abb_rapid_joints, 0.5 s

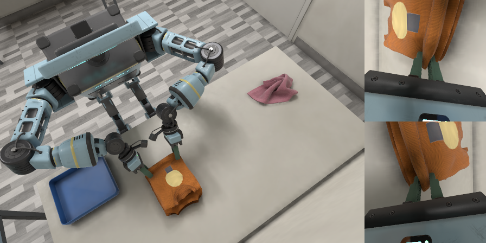R joints 138 31 -110 111 -123 57 1, 596 -70 86, 61 22 -76, 78 -1 62, 19. L joints 131 33 -101 112 54 -62 -4, 595 71 87, 62 -22 -75, -77 1 -64, 14. Torso joints 305. Base. Camera 866 4 999, -39 18 -90, 53 84 -7
T_ROB_R: MoveAbsJ [137.8,30.8,-109.5,111.2,-123.4,57.5,1.0], vmax, fine, tool0;
T_ROB_R: g_MoveTo 19.4;
T_ROB_L: MoveAbsJ [130.9,33.0,-101.4,112.0,53.8,-62.4,-4.1], vmax, fine, tool0;
T_ROB_L: g_MoveTo 13.6;
Set_torso [305.5];
Set_base [0.0,0.0,0.0];

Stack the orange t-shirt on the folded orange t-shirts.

T_ROB_R: MoveAbsJ [138.4,31.9,-109.1,114.9,-124.1,59.4,3.0], vmax, fine, tool0;
T_ROB_R: g_MoveTo 29.7;
T_ROB_L: MoveAbsJ [132.4,33.9,-102.2,116.0,53.4,-63.8,-1.3], vmax, fine, tool0;
T_ROB_L: g_MoveTo 29.6;
Set_base [0.0,0.1,0.0];
